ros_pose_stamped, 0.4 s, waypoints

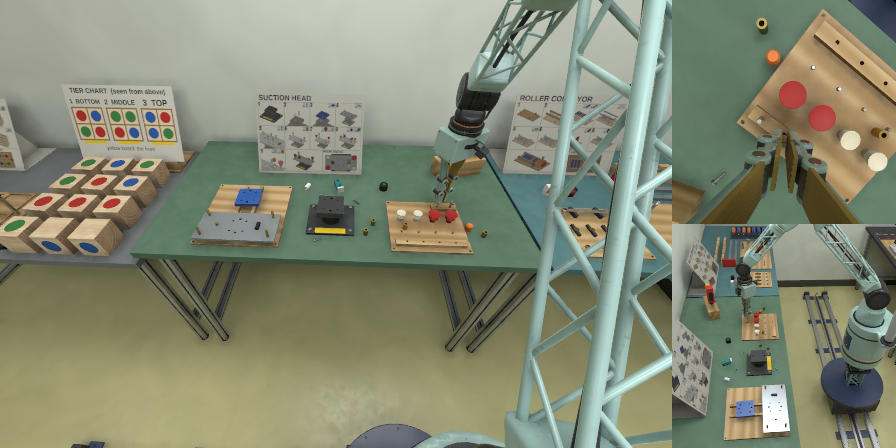R 798 -106 64, 0 0 -100, -50 86 0, 6. Camera 61 214 674, 69 3 -72, 5 -100 0
pose: {position: {x: 0.7981, y: -0.1055, z: 0.0641}, orientation: {x: 0.261, y: -0.965, z: -0.002, w: 0.001}}
gripper: {position: 0.0063}

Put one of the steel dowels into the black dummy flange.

pose: {position: {x: 0.7604, y: 0.0401, z: 0.1134}, orientation: {x: 0.357, y: -0.934, z: 0.002, w: 0.000}}
gripper: {position: 0.0002}
